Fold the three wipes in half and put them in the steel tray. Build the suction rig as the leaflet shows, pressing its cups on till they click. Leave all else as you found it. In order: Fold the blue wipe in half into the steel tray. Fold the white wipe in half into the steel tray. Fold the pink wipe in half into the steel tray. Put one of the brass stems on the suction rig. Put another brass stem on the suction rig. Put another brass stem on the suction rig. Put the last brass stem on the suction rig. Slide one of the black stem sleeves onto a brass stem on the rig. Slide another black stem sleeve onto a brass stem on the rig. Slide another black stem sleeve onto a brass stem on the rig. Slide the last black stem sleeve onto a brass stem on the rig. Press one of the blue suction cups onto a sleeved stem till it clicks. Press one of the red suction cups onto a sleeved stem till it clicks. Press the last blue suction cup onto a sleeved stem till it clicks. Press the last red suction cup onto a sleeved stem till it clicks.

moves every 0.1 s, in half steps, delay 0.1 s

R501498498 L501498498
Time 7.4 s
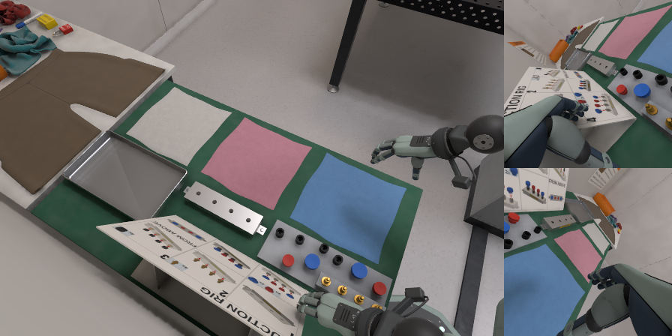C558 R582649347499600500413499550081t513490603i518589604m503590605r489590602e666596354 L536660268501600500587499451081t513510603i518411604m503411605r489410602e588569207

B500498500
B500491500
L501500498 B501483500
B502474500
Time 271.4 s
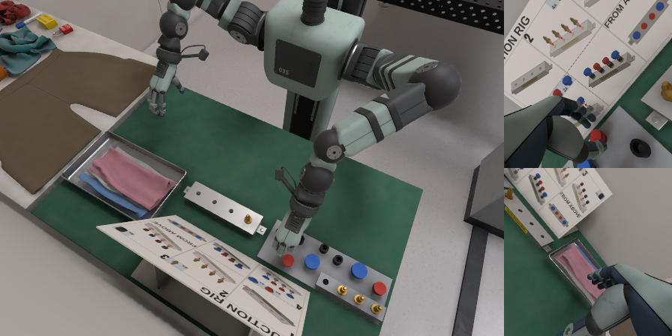C558 R439654404500600500450500414081t512489603i518588605m504590605r489590602e432600488 L517678311500600500550500587029t512481604i520440605m505440605r492466555e586600362

L558498455e537518491
L557498456e533516493
L557498456
L556498458
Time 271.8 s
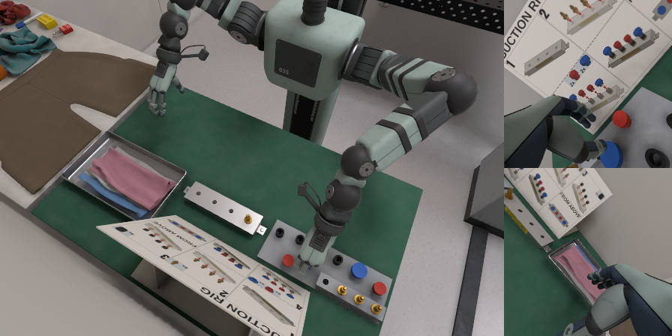C558 R439654404500600500450500414081t512489603i518588605m504590605r489590602e432600488 L531678300500600500550500587029t512481604i520440605m505440605r492466555e594603360

L555498460
L554498461
L554500461
L554512461
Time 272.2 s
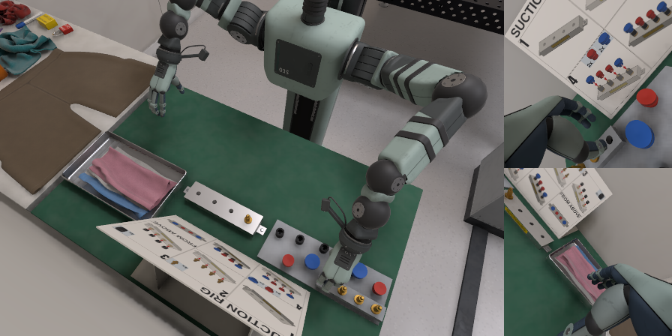C558 R439654404500600500450500414081t512489603i518588605m504590605r489590602e432600488 L543678291500600500550500587029t512481604i520440605m505440605r492466555e600605360

L552524465
L537534476
L519536489
L508534498
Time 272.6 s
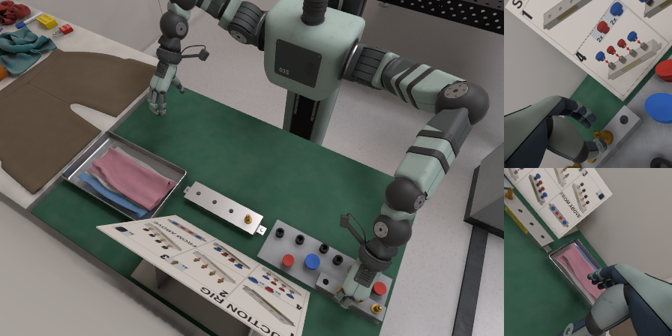C558 R439654404500600500450500414081t512489603i518588605m504590605r489590602e432600488 L551683285500600500550500587029t512481604i520440605m505440605r492466555e603609359

L502526501
L501514503
hold
hold
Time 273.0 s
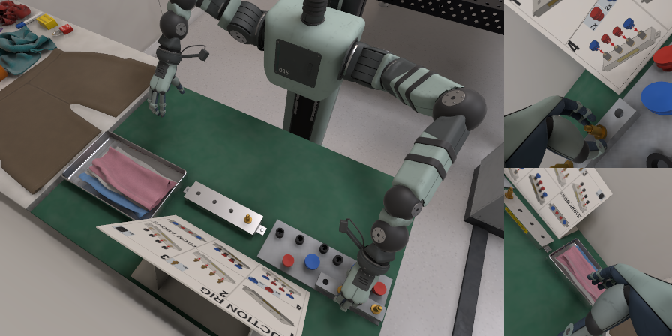C558 R439654404500600500450500414081t512489603i518588605m504590605r489590602e432600488 L552689284500600500550500587029t512481604i520440605m505440605r492466555e604612358

hold
hold
hold
L498498503
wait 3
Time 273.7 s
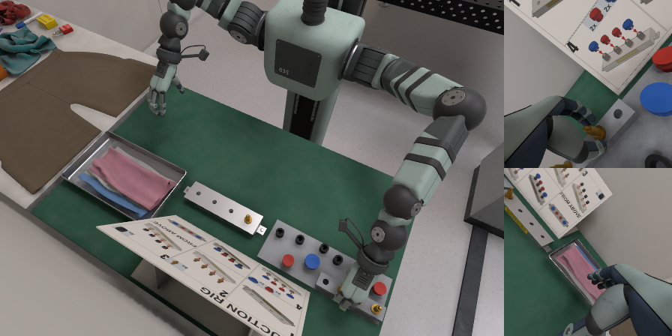C558 R439654404500600500450500414081t512489603i518588605m504590605r489590602e432600488 L552689284500600500550501587029t512481604i520440605m505440605r492466555e603612358

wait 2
Lt500499500i500501500m500502500
Lt500495500i500505500m500505500
Lm500505500
Li500505500m500505500
Lt500496500i500505500m500505500
Li500505500m500505500
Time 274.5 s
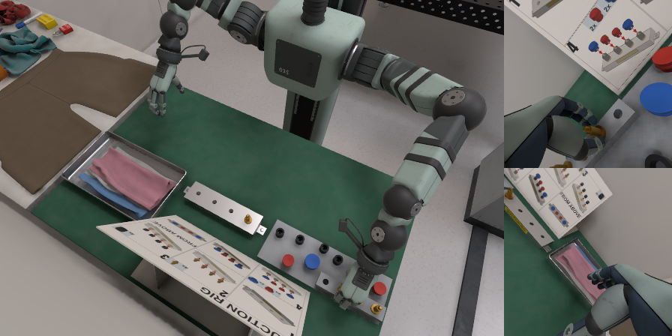C558 R439654404500600500450500414081t512489603i518588605m504590605r489590602e432600488 L552689284500600500550501587019t513477604i520445605m505446605r492466555e603612358

Lt500497500i500505500m500506500
Lt500496500i500505500m500506500
Lt500496500i500505500m500506500
Lt500501500i500505500m500501499
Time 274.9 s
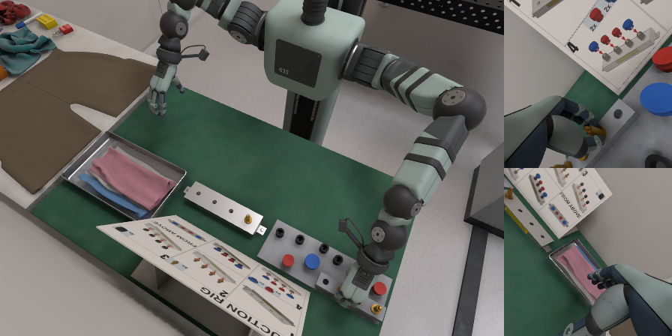C558 R439654404500600500450500414081t512489603i518588605m504590605r489590602e432600488 L552689284500600500550501587011t513474605i520451605m505451606r492466555e603612358

Li500506500
Lt500497500i500504500m500503499
Lt501489497i499503498m500507498r500500499
Lt502481495i498505497m500509497r500500497
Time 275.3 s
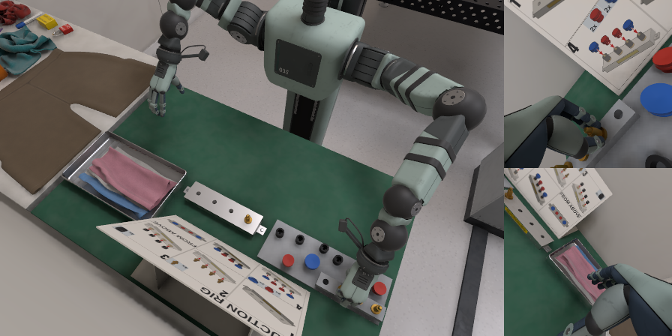C558 R439654404500600500450500414081t512489603i518588605m504590605r489590602e432600488 L552688284500600499550501587009t512475605i521455606m505452606r492466555e603612358

Lt502478492i498507496m499511494
Lt502478492i498508496m499512493
Lt502480492i498509496m499513493r500500498
Lr500500498
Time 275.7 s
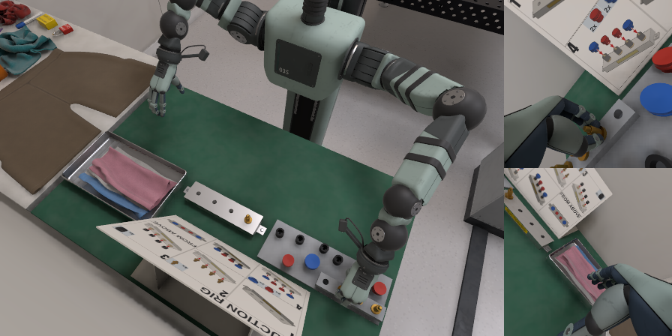C558 R439654404500600500450500414081t512489603i518588605m504590605r489590602e432600488 L552688284500600499550501587007t512472604i521454605m505451606r492466552e603612358

Lr500500498
hold
Lm499514493r500500498
hold
hold
